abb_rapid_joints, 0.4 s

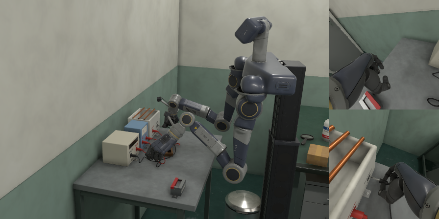R joints 53 27 -41 84 -9 -88 98, 495 -454 35, 37 11 -92, -22 -95 -20, 3, tips 19 33 106, 19 58 108, 6 45 63, -10 43 56, -22 41 51. L joints -5 10 -12 117 -22 -92 62, 471 158 133, 24 -24 -94, -70 -71 0, 12, tips 17 -28 106, 17 -67 108, 7 -43 74, -10 -40 66, -22 -39 59. Torso joints 627. Base. Camera 269 1621 874, 10 -94 -32, -99 -12 2
T_ROB_R: MoveAbsJ [52.9,27.2,-41.1,83.6,-8.6,-87.8,98.3], vmax, fine, tool0;
T_ROB_R: g_MoveTo 2.9;
T_ROB_R: Set_thumb [19.4,33.4,106.3];
T_ROB_R: Set_index [18.6,57.8,108.0];
T_ROB_R: Set_middle [6.2,44.9,63.2];
T_ROB_R: Set_ring [-10.3,42.9,56.4];
T_ROB_R: Set_little [-21.7,41.3,51.4];
T_ROB_L: MoveAbsJ [-5.1,9.9,-12.0,116.9,-22.2,-92.1,61.8], vmax, fine, tool0;
T_ROB_L: g_MoveTo 12.3;
T_ROB_L: Set_thumb [17.3,-27.8,106.3];
T_ROB_L: Set_index [17.4,-66.8,107.9];
T_ROB_L: Set_middle [6.5,-43.4,73.7];
T_ROB_L: Set_ring [-9.6,-40.4,66.2];
T_ROB_L: Set_little [-21.5,-38.7,59.5];
Set_torso [626.8];
Set_base [0.0,0.0,0.0];

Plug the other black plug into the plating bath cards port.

T_ROB_R: MoveAbsJ [51.6,29.1,-40.7,80.9,-7.5,-86.6,97.9], vmax, fine, tool0;
T_ROB_R: g_MoveTo 0.0;
T_ROB_R: Set_thumb [19.7,36.7,105.1];
T_ROB_R: Set_index [19.3,53.9,106.0];
T_ROB_R: Set_middle [6.2,44.6,63.8];
T_ROB_R: Set_ring [-10.7,42.5,55.9];
T_ROB_R: Set_little [-21.1,40.5,52.2];
T_ROB_L: g_MoveTo 12.2;
T_ROB_L: Set_thumb [17.0,-27.1,106.1];
T_ROB_L: Set_index [17.0,-66.7,108.2];
T_ROB_L: Set_middle [6.5,-43.4,73.8];
T_ROB_L: Set_ring [-9.6,-40.4,65.9];
T_ROB_L: Set_little [-21.1,-38.8,58.9];
